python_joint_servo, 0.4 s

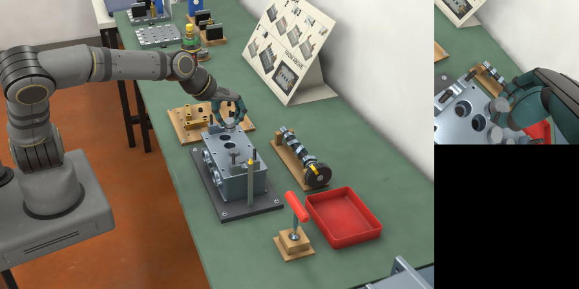R joints 97 28 95 114 127 -33 -146, 502 -99 157, 8 -1 -100, 98 -16 8, 21, tips 13 23 104, 20 57 105, 5 56 105. Torso joints 515. Base. Camera 54 -957 784, 35 73 -59, 89 -46 -4
arm.servo_j([1.689, 0.496, 1.653, 1.996, 2.220, -0.577, -2.556])
arm.gripper.move(0.021)
arm.move_thumb(0.013, 0.023, 0.104)
arm.move_index(0.020, 0.057, 0.105)
arm.move_middle(0.005, 0.056, 0.105)
torso.move(0.515)
base.move(0.000, 0.000, 0.000)

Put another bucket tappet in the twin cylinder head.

arm.servo_j([1.571, 0.536, 1.516, 1.975, 2.205, -0.608, -2.562])
arm.gripper.move(0.006)
arm.move_thumb(0.013, 0.038, 0.100)
arm.move_index(0.019, 0.050, 0.104)
arm.move_middle(0.005, 0.048, 0.103)
